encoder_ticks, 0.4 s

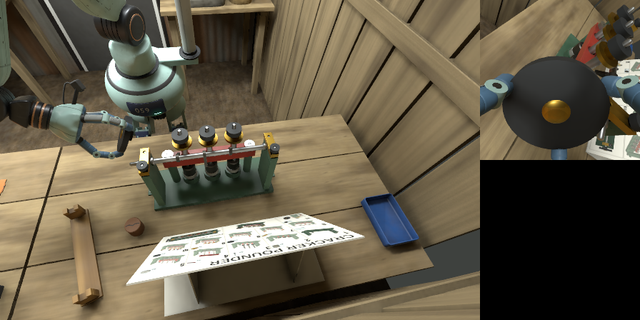R joints 27 23 113 53 81 -72, 377 6 209, -1 84 -54, 98 12 18, 87, tips 0 -54 147, 43 25 146, -44 24 147. Torso joints 238. Base. Camera 829 218 685, -55 14 -82, 19 98 4
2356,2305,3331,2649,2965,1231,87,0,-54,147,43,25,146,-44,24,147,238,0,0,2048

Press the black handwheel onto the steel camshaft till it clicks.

2376,2496,3183,2744,3150,1099,72,0,-23,141,7,1,133,-7,1,134,238,0,0,2048
